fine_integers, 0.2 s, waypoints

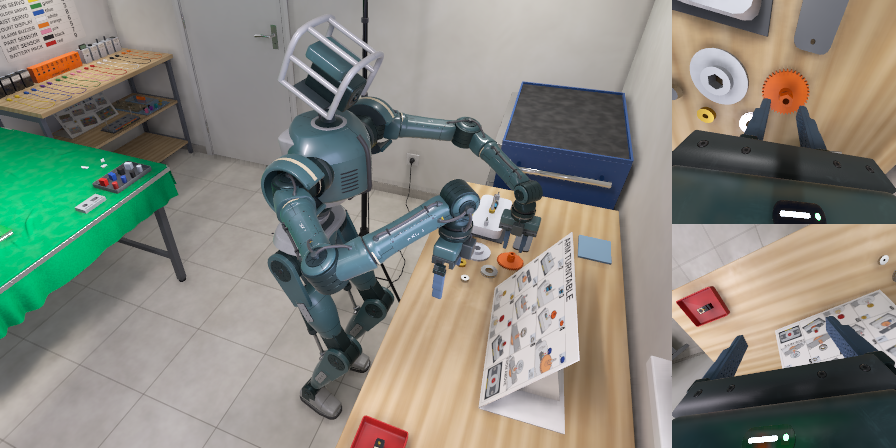R 487 -252 316, 0 0 -100, 0 100 0, 110. L 562 231 70, 0 1 -100, 100 5 0, 37. Base. Camera 669 -992 1037, -42 67 -61, 86 51 -3
48694,-25157,31649,-3,31409,6,11000,56224,23090,6960,-21577,-22761,-50,3696,0,0,0

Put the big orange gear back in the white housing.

48695,-25157,31651,-4,31408,7,11000,56362,23119,5860,-21577,-22762,-47,3696,-2,-7,4
